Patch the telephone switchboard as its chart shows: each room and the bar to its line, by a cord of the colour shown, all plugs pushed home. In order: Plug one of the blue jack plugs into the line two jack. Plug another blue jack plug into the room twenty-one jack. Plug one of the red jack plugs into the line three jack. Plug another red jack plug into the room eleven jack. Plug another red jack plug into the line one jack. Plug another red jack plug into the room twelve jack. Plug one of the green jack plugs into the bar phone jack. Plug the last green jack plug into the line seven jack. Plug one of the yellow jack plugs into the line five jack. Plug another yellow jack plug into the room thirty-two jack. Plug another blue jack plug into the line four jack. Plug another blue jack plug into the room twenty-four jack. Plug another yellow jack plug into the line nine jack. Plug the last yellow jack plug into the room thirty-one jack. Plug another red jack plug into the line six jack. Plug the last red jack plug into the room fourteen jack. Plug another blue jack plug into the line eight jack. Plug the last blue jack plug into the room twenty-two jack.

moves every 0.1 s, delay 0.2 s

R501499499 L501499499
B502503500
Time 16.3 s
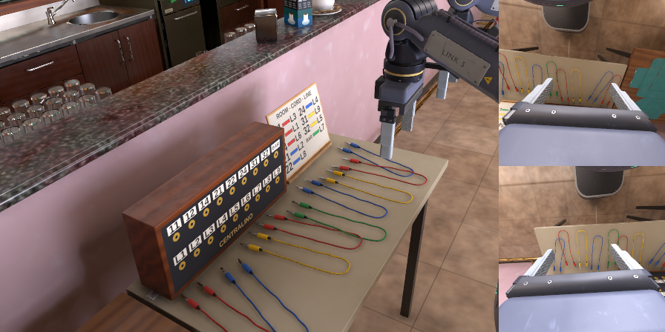C531 R613612523500600500445500416110e687571507 L559603443500600500446500416110e603570384

B507510499
B513520498
B520530498
B526539497
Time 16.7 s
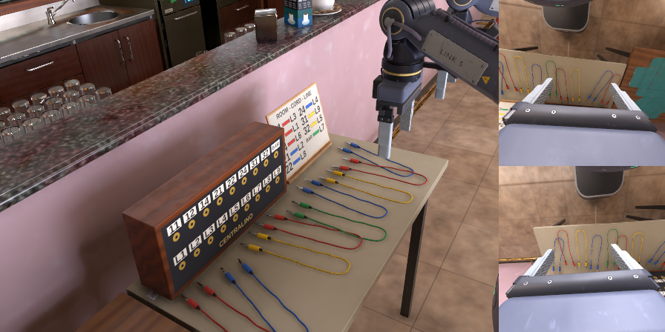C531 R611612523500600500445500416110e685571506 L556602442500600500445500416110e602570383

B531547497
B534552496
B537555496
L500500499 B538556496
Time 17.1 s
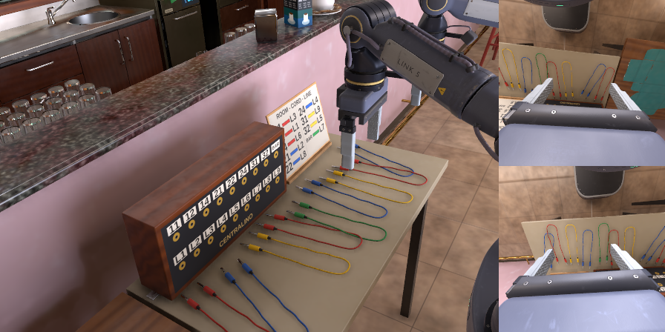C531 R592612515500600500445500417110e669571499 L537603435500600500445500417110e584570377

B536555496
B535554496
B532549496
B528541497
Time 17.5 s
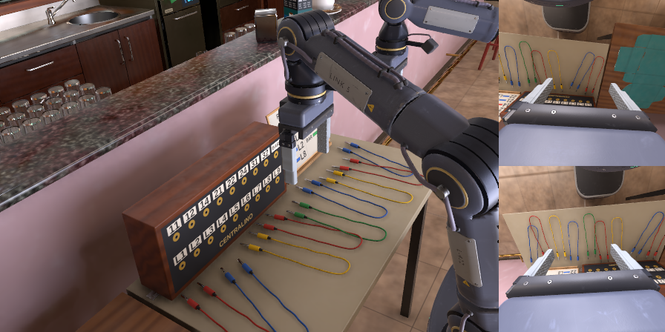C531 R567612505500600500443500418110e645571488 L511603425500600500444500417110e558570367

R503500501 B523534497
B516524499
B509514499
hold
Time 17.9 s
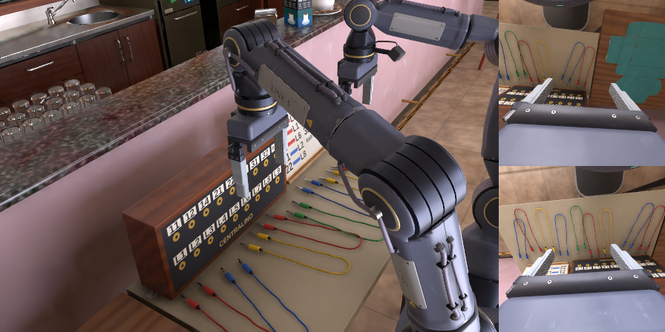C531 R550612497500600500443500418110e626571480 L493603419500600500443500418110e538570359

hold
hold
hold
hold
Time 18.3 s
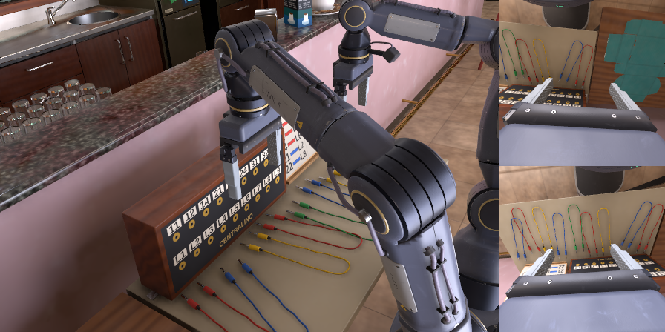C531 R548612497500600500443500418110e622571478 L491603418500600500443500418110e534570358

hold
hold
R501501499 L501501499
R501506499e500507500 L501506499e500507500
R501514499e499515500 L501514499e500515501
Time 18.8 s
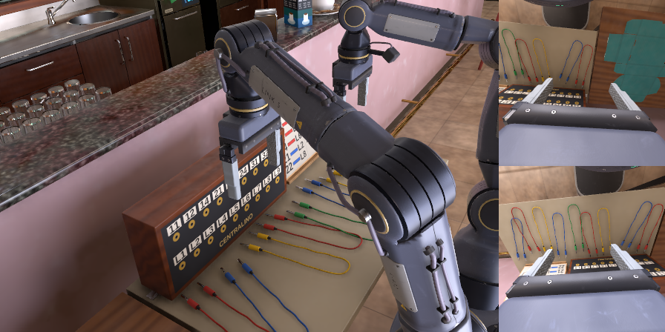C531 R548612497500600500443500418110e622571478 L491603418500600500443500418110e534570358

R501521500e500521500 L501521500e500521501
R501526500e500522500 L501526500e500522499
R501525499e501522500 L501525499e500522499
R501523499e500522500 L501523499e500522499
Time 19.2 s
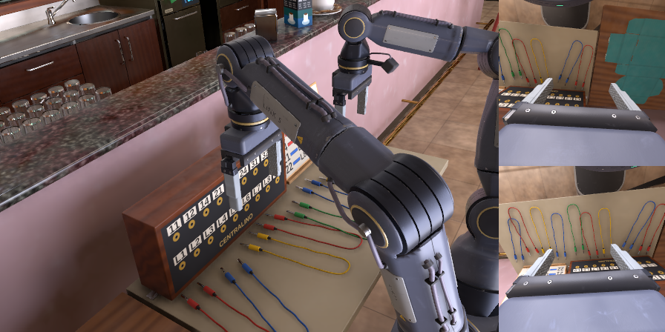C531 R548617497500600500443500418110e622576478 L491609418500600500443500418110e534575358

R501521499e500522500 L501522499e500522500
R501521499e499522500 L500521499e500522501
R501521499e499522500 L501520499e500522501
R501520500e499523501 L501520500e499522501
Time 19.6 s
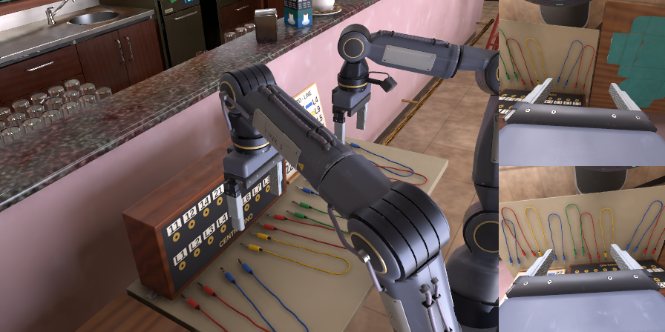C531 R548629497500600500443500418110e622585478 L491620418500600500443500418110e534584357

R501516500e498522501 L501516500e499522502
R500508500e498515501 L501508499e499515502
hold
R501499499
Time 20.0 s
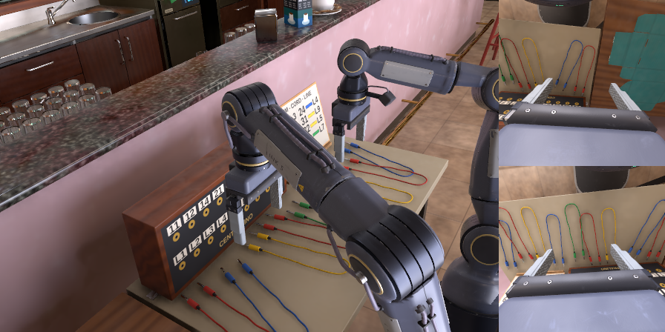C531 R548637497500600500443500418110e622594478 L491628418500600500443500418110e534593358

hold
hold
R492506495501501501460 L499500491503503503500
R481512491503502503460 L498499482506506505500
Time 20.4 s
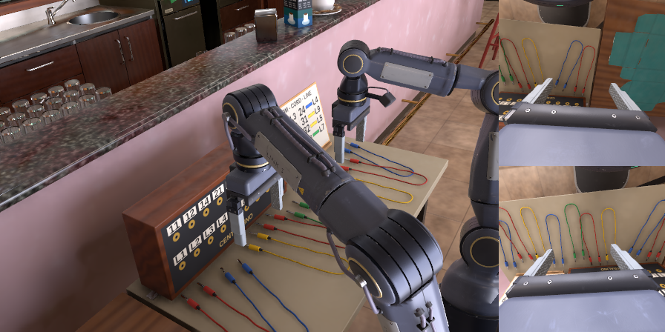C531 R548637497500600500443500418110e622596478 L491628418500600500443500418110e534595358

R470519485505504505460 L498498474509508507500
R461525482507505506500 L497498470511510508500
R456528480508506507500 L497498469511510509500
R455528479507506507460 L497497470511510509500
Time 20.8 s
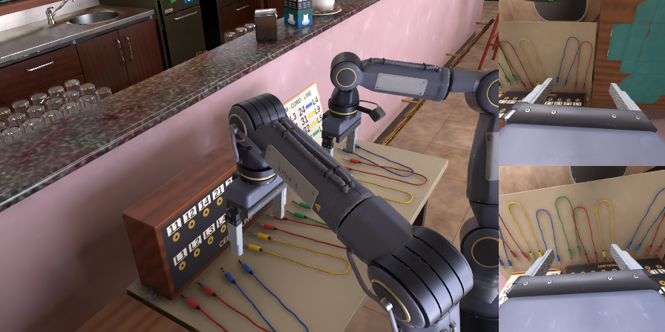C531 R539643492495600505439501421102e619596479 L490628410493599509436502424110e539595349

R454528479507506507460 L498497469511510509500
R454528479508505508460 L498497469511510509500
R455529479508505508460 L498497469511510509500
R455529479508506508466 L498497469511510509500
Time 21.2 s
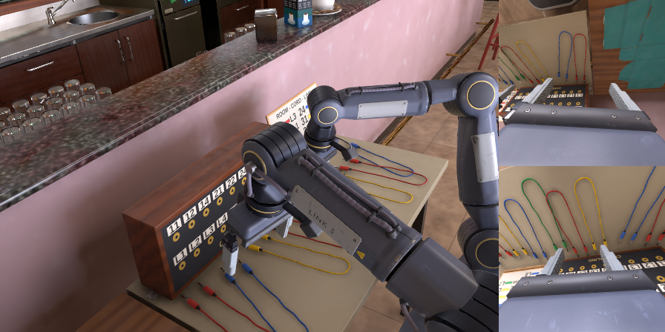C531 R520655483487598516432503427067e607597479 L489627397482595527424504435110e551598333

R454528480508506508500 L499496469511510509500
R453528480508506508500 L499496470511510509500
R455527480507506508500 L499497475509509508500
R455529480507506508500 L500498480507507506500
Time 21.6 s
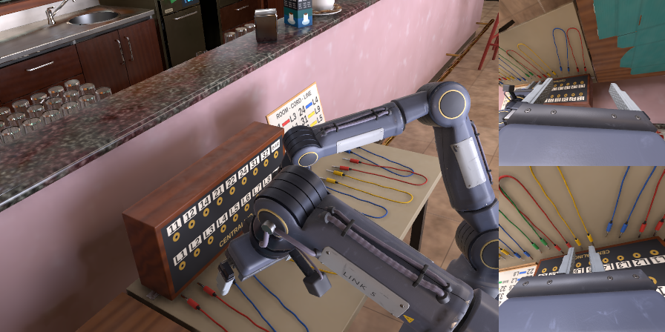C531 R501667474479594528426503433026e591600476 L489626384475586544415503447110e563604320

R455528480508506507500 L500498488504503503500
R455529480508506507500
R459530483507505507500
R465531486506504507500
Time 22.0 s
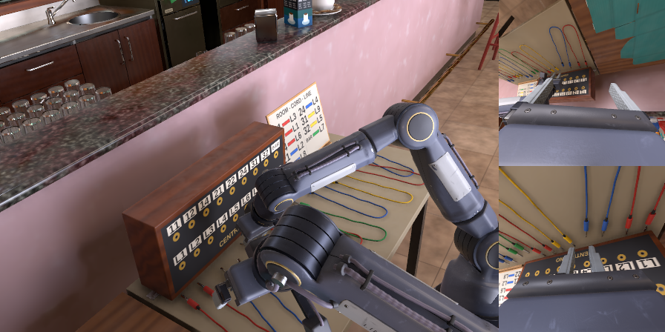C531 R482679464473588540420502440026e572606466 L488625377473580554411500454110e568610313

R478528491504503505500
R490523495503501503500
R498512500
R500504500
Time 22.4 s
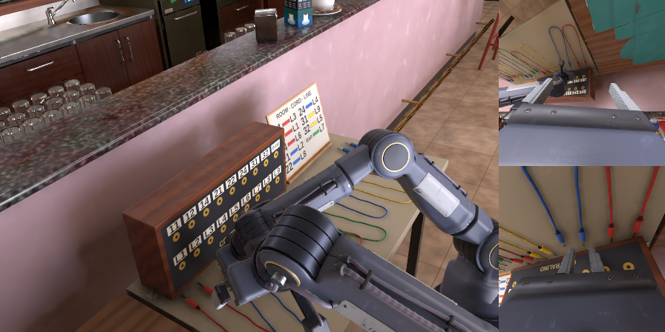C531 R469692459469582547417500445026e558616456 L488625377473580554411500454110e568610313

hold
hold
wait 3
R502499501 L503498501
hold
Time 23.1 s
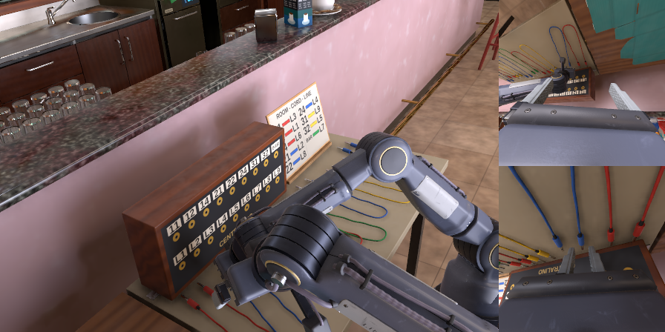C531 R469694458468582548417500444026e556617455 L488625377473580554411500454110e568610313

hold
hold
R500504502500501500500e497504504
R499510503
R499513504
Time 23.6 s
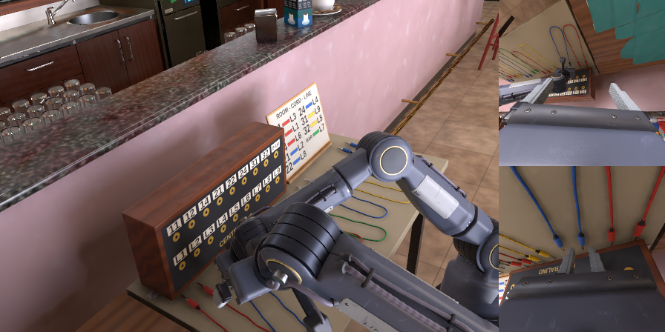C531 R469694459468582548417500444026e557617455 L489625377473580554411500454110e568610313

R500512503
R500511502
R500510502 L502499500
R501506501
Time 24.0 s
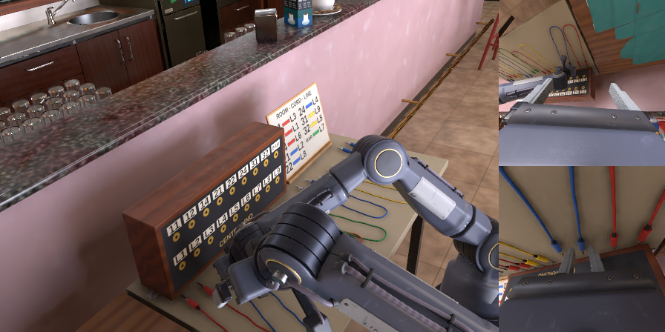C531 R468699460468582548417500445026e555619456 L489625377473580554411500454110e568610313

hold
hold
R501499500499500500474
R501499500
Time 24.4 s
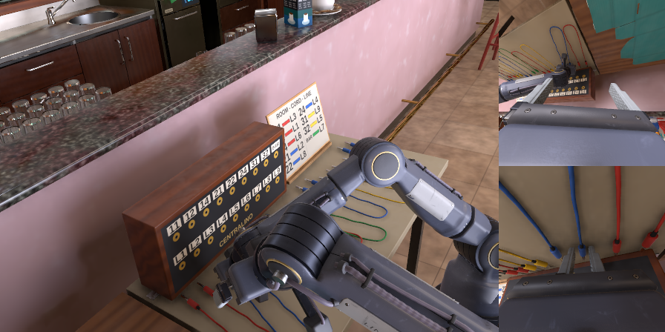C531 R468702460468582548417500445026e554620456 L489625377473580554411500454110e568610313

hold
hold
hold
hold
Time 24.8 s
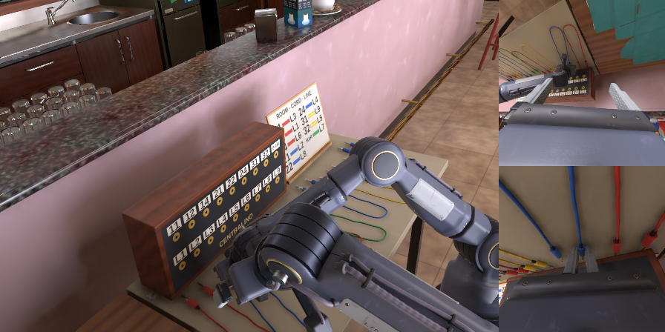C531 R468702460469582547417500445012e554620456 L489625377473580554411500454110e568610313

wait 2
R500490500500497500500
R499481500500492500500
R495474499500487501500
R491474498500484501500
R486476497500483500500
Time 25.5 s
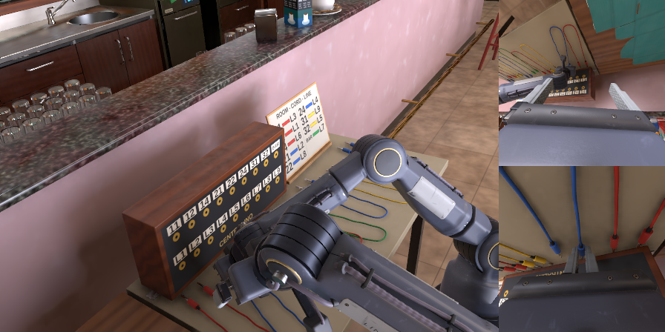C531 R468698460466582546419500441012e555618457 L489625377473580554411500454110e568610313

R484480498500483500500
R486483499500486500500
R490484501500491501500
R495489501500496501500
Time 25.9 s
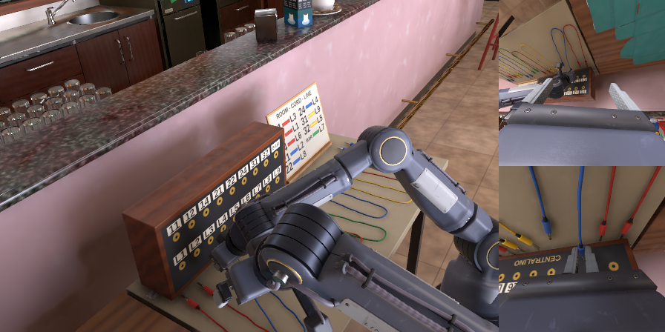C531 R462689459456582537435500424012e558616462 L489625377473580554411500454110e568610313

hold
hold
hold
hold
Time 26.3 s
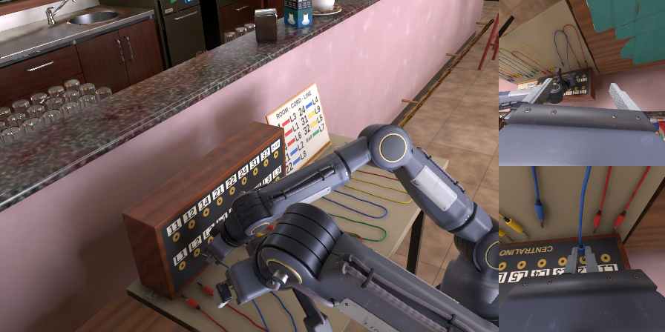C531 R459685459453582533442499418012e559616464 L489625377473580554411500454110e568610313

R500499501
R498500501
R497500502
R497499503
R497499504
R497500504
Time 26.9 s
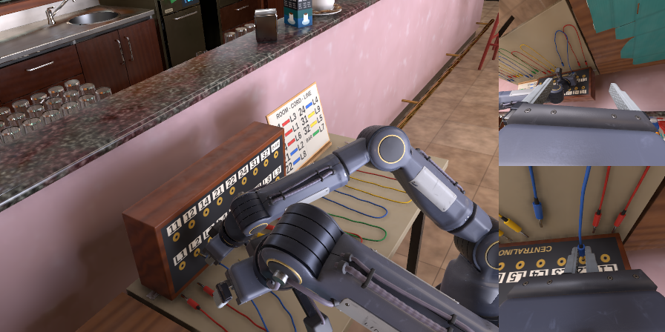C531 R458685459453582533442500419012e558617463 L489625377473580554411500454110e568610313

R496499504
R496499504
R496499504
R497499504
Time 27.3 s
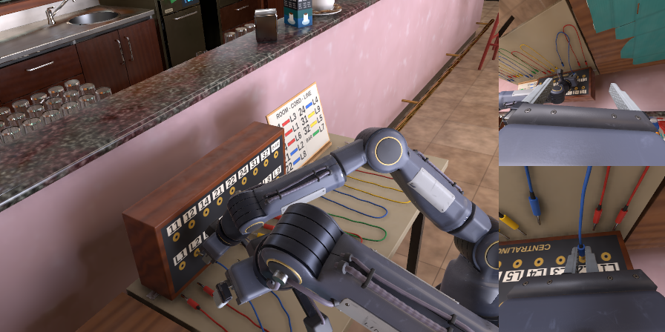C531 R456685461453582533442499418012e557618464 L489625377473580554411500454110e568610313

R496499505
R495499506
R495499506
R495499505
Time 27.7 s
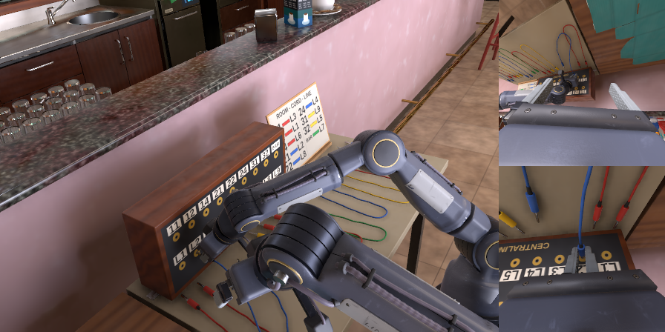C531 R455685462453582533442500418012e556619464 L489625377473580554411500454110e568610313

R494499506
R493499507
R491500508
R491500509
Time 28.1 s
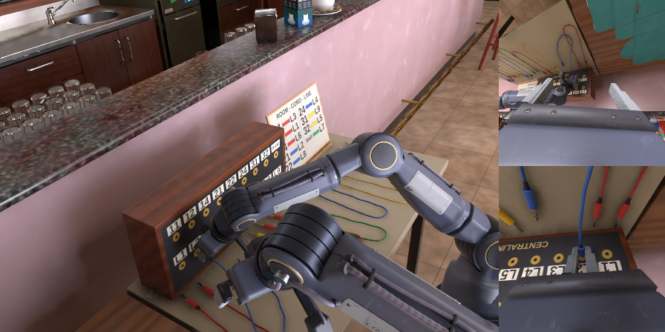C531 R454685463454583532442500419012e554621464 L489625377473580554411500454110e568610313

R493500507
hold
hold
R499499503
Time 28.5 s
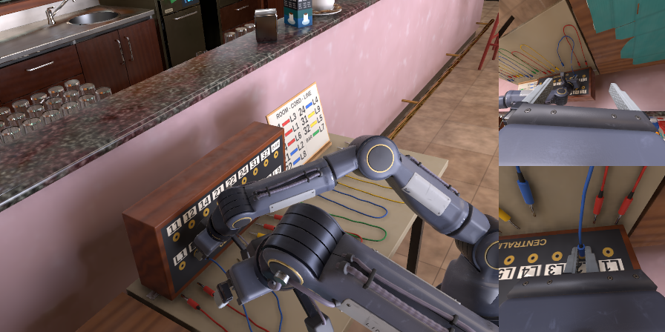C531 R452685464454583532442500419012e553622464 L489625377473580554411500454110e568610313

R500500501501500501514
R501499501
hold
hold
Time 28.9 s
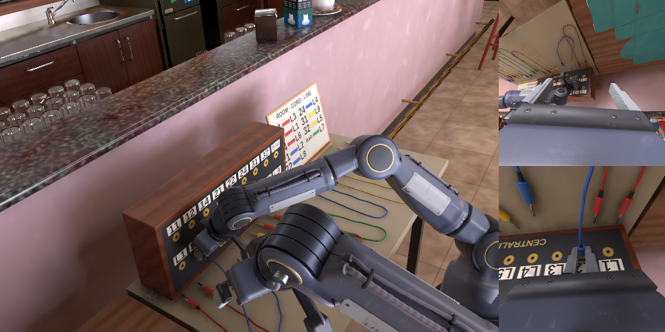C531 R452685464454583533442500419012e553622464 L489625377473580554411500454110e568610313

hold
hold
hold
hold
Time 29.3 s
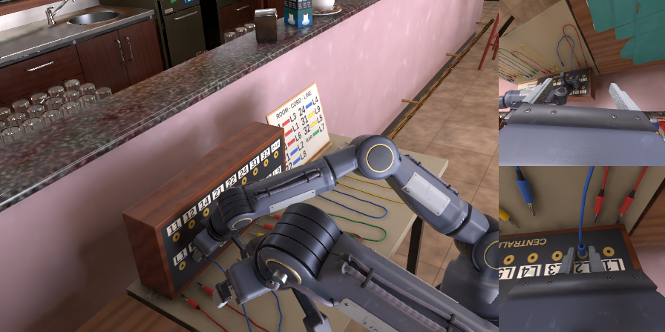C531 R451685464454582533442500419026e553622464 L489625377473580554411500454110e568610313

hold
R506493496
R512486493
R519481490500501500500
R526480492500503500500e519481502
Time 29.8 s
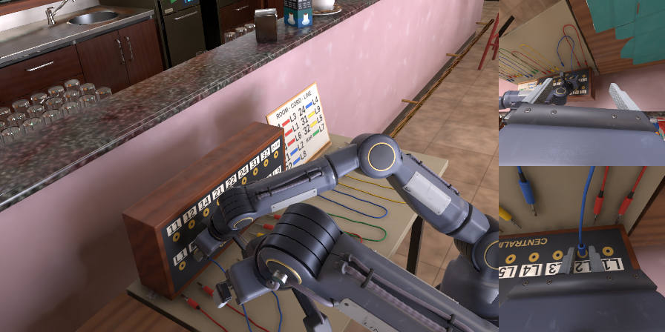C531 R453683463453582533442500419026e554621464 L489625377473580554411500454110e568610313

R536486497500506500500
R545495504500509500500
R548507511500512500500
R543517515500512500500
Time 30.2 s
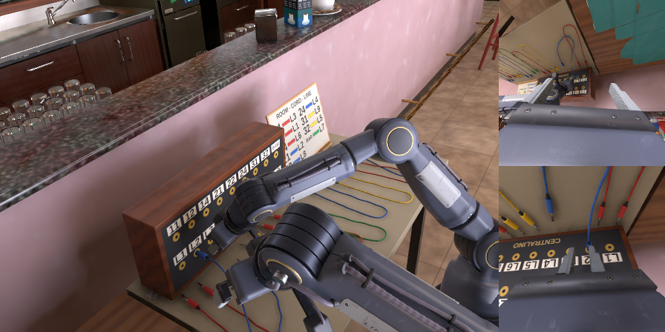C531 R465677462455582536437500422026e562613465 L489625377473580554411501454110e568610313

R529529512500511499500
R516535507500509499500
R506531502
R503523501500502500500
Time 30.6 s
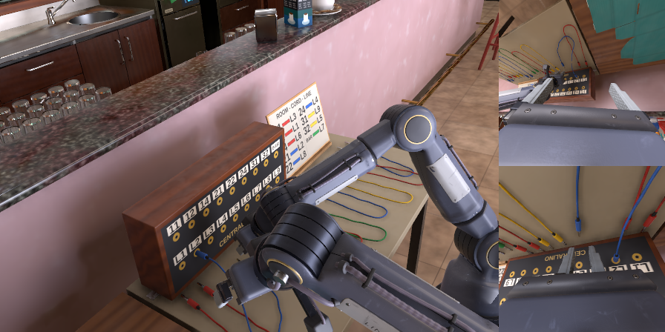C531 R480686467462582543426500433026e571607465 L489625377473580554411501454110e568610313

R501511500
hold
R501499500
hold
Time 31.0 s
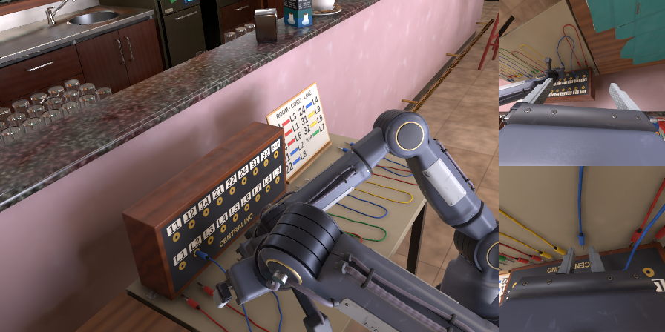C531 R480694467463582544424500436026e567609464 L489625377473580554411500454110e568610313

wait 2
R500505502
R500510503
R500513503
R500512502
R500511501
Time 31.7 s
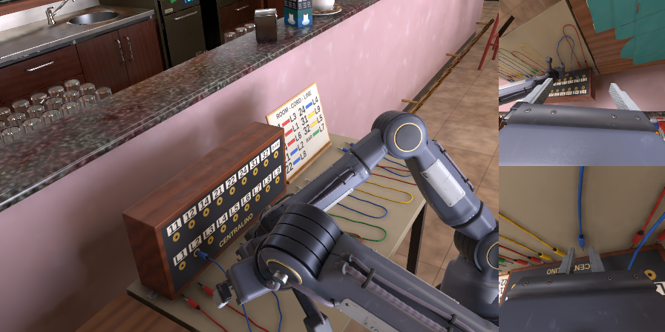C531 R480696468463582544424500436026e566610464 L489625377473580554411500454110e568610313

R500510501
hold
R501502501
hold
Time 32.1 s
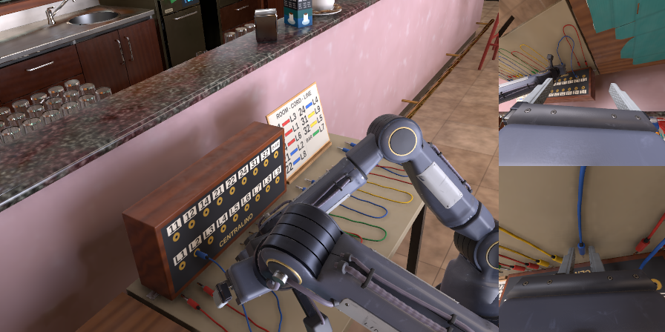C531 R479701468463582544424500436026e564611463 L489625377473580554411500454110e568610313

R501499500500499500474
hold
hold
hold
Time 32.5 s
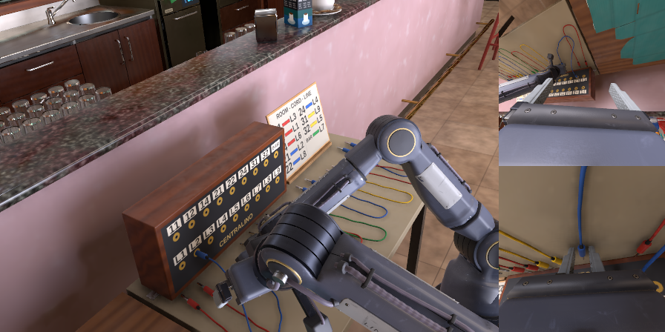C531 R479702468463582544424500435026e563612463 L489625377473580554411500454110e568610313

hold
hold
hold
hold
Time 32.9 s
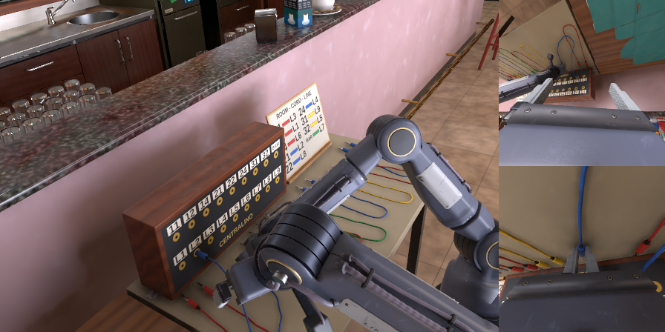C531 R479702468463582544424500435012e564611463 L489625377473580554411500454110e568610313

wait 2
R502491500
R501481500500498500500
R501468500500496501500e515491509
R501460501500494500500
R501454504500492500500
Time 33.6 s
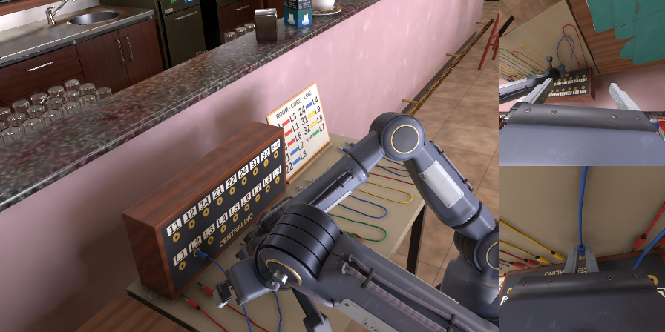C531 R479697468462582543425501433012e565610464 L489625377473580554411500454110e568610313

R500451508499491500500
R500452514499491500500
R499456519500491500500
R499462521501493500500
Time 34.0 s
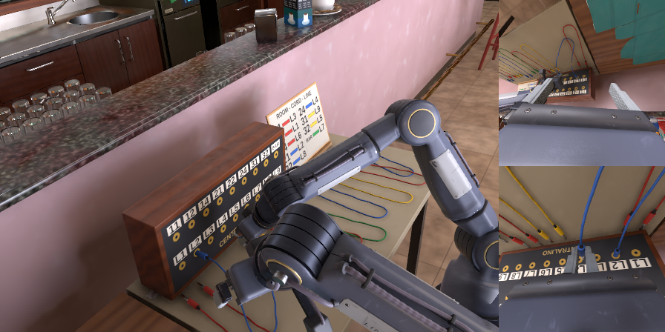C531 R479678470457582538434500425012e574605469 L489625377473580554411501454110e568610313

R497469520500494501500
R494481516500496500500
R492491513500498500500
R494499507
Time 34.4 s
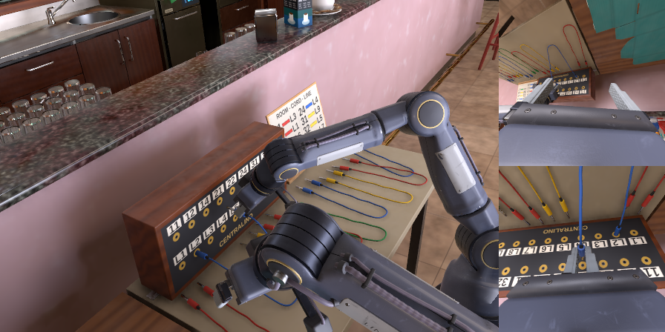C531 R477663479453582533442500419012e580604474 L489625377473580554411500454110e568610313

hold
hold
hold
hold
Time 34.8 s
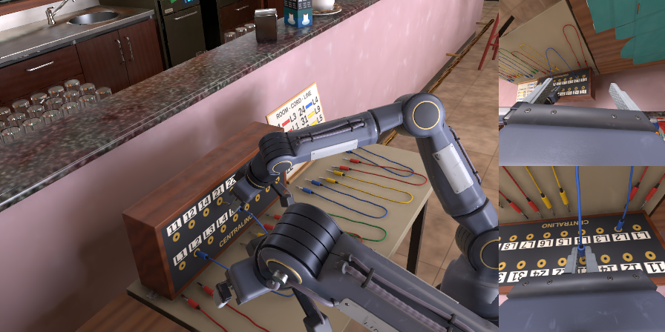C531 R475663481453582533442500418012e579605476 L489625377473580554411500454110e568610313

R500499500
R499499501
R498499503
R497499504
R497499504
R497499503
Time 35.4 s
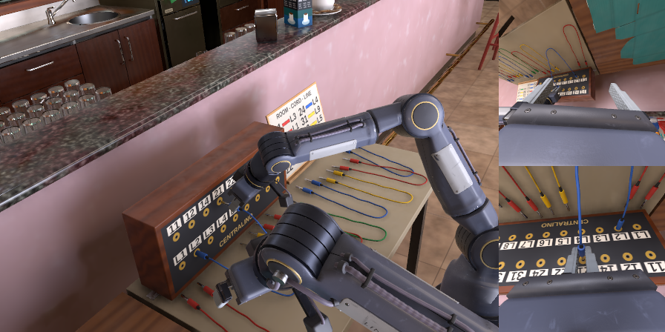C531 R474662482453582533442500418012e578605476 L489625377473580554411500454110e568610313

R497499504
R496499505
R496499504
R497499504
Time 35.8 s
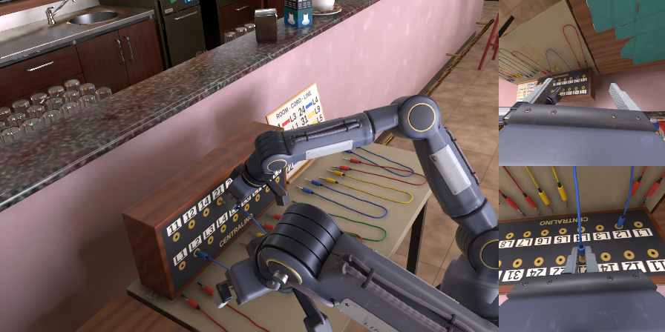C531 R472662483453582533443500418012e576606476 L489625377473580554411500454110e568610313

R496499505
R495499506
R495499506
R496499505
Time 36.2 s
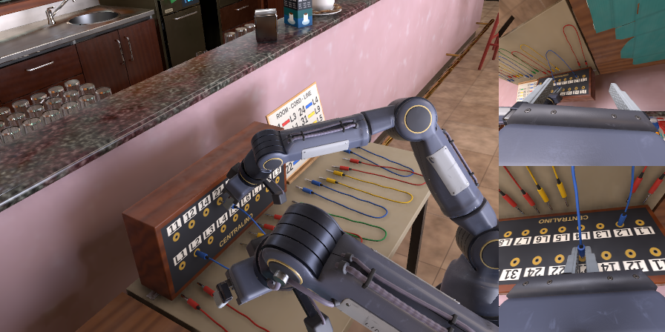C531 R470662484454582533443500418012e575607476 L489625377473580554411500454110e568610313

R494500506
R493500508
R491500509
R491500509
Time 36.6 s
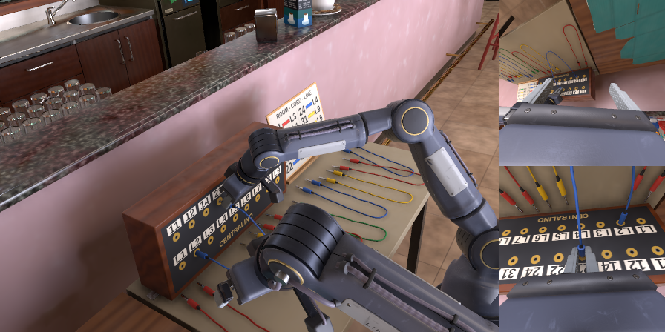C531 R469662485454583532442500418012e573608476 L489625377473580554411500454110e568610313

R493500507501500502500
hold
hold
hold
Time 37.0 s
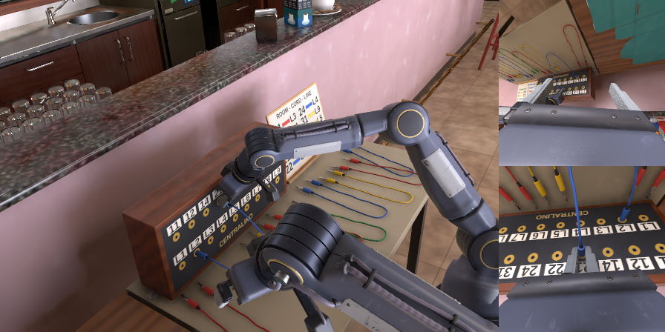C531 R467662486454583533442500418012e571610476 L489625377473580554411500454110e568610313

R499499503
R501500501501500502514
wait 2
R501499501
hold
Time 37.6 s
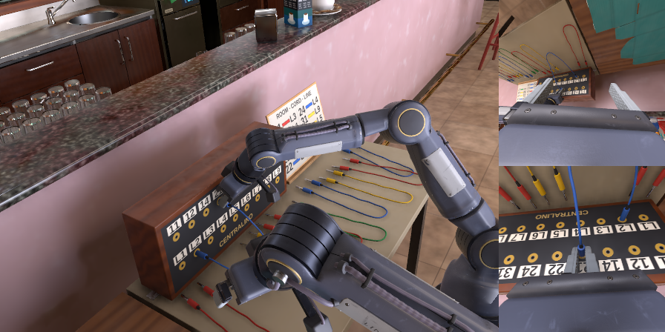C531 R467662486453582533443500418013e572609476 L489625377473580554411500454110e568610313

hold
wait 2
R502499499
hold
hold
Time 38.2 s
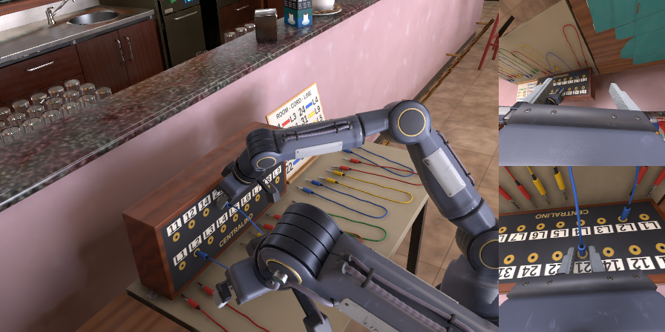C531 R467662486453582533442500418026e572609476 L489625377473580554411500454110e568610313

hold
R507491496
R513484490
R518478481
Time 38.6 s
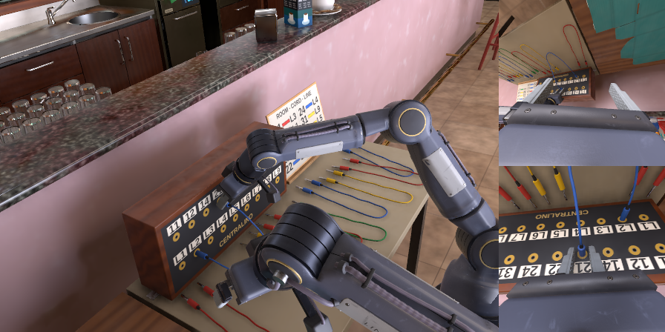C531 R467662486453582533442500418026e573609476 L489625377473580554411500454110e568610313

R517480472501501501500
R505487462502503503500e501494485
R491499456503504504500
R480513455504504504500
